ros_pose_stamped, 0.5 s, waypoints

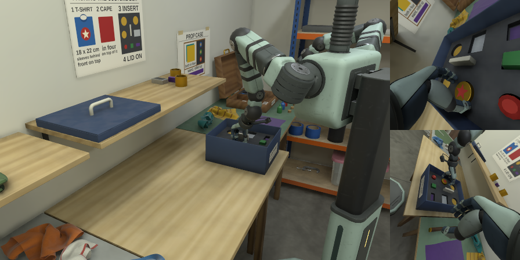R 400 -280 282, 0 0 -100, 31 95 0, 35, tips 12 15 104, 17 63 106, 3 63 105, -11 64 102. L 409 52 111, 0 0 -100, -98 21 0, 56, tips 13 -5 105, 20 -73 105, 5 -73 105, -8 -34 55. Base. Camera -429 994 693, 72 -58 -39, -63 -78 0
right_pose: {position: {x: 0.3997, y: -0.2799, z: 0.2820}, orientation: {x: -0.155, y: -0.988, z: -0.001, w: 0.001}}
right_gripper: {position: 0.0353}
right_thumb: {thumb_x: 0.0124, thumb_y: 0.0153, thumb_z: 0.1042}
right_index: {index_x: 0.0175, index_y: 0.0632, index_z: 0.1056}
right_middle: {middle_x: 0.0032, middle_y: 0.0633, middle_z: 0.1051}
right_ring: {ring_x: -0.0108, ring_y: 0.0637, ring_z: 0.1023}
left_pose: {position: {x: 0.4090, y: 0.0524, z: 0.1106}, orientation: {x: 0.628, y: -0.779, z: 0.000, w: 0.001}}
left_gripper: {position: 0.0559}
left_thumb: {thumb_x: 0.0127, thumb_y: -0.0047, thumb_z: 0.1046}
left_index: {index_x: 0.0199, index_y: -0.0732, index_z: 0.1053}
left_middle: {middle_x: 0.0053, middle_y: -0.0733, middle_z: 0.1054}
left_ring: {ring_x: -0.0083, ring_y: -0.0338, ring_z: 0.0554}
base: {forward: 0.0000, left: 0.0000, turn_left: 0.000}

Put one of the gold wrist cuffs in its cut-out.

right_pose: {position: {x: 0.3996, y: -0.2799, z: 0.2820}, orientation: {x: -0.155, y: -0.988, z: -0.002, w: 0.000}}
right_thumb: {thumb_x: 0.0125, thumb_y: 0.0151, thumb_z: 0.1042}
right_index: {index_x: 0.0174, index_y: 0.0635, index_z: 0.1056}
right_middle: {middle_x: 0.0033, middle_y: 0.0634, middle_z: 0.1051}
right_ring: {ring_x: -0.0108, ring_y: 0.0641, ring_z: 0.1023}
left_pose: {position: {x: 0.4086, y: 0.0523, z: 0.1384}, orientation: {x: 0.628, y: -0.779, z: 0.000, w: 0.001}}
left_gripper: {position: 0.0558}
left_thumb: {thumb_x: 0.0127, thumb_y: -0.0050, thumb_z: 0.1046}
left_index: {index_x: 0.0199, index_y: -0.0730, index_z: 0.1053}
left_middle: {middle_x: 0.0053, middle_y: -0.0728, middle_z: 0.1054}
left_ring: {ring_x: -0.0083, ring_y: -0.0338, ring_z: 0.0556}
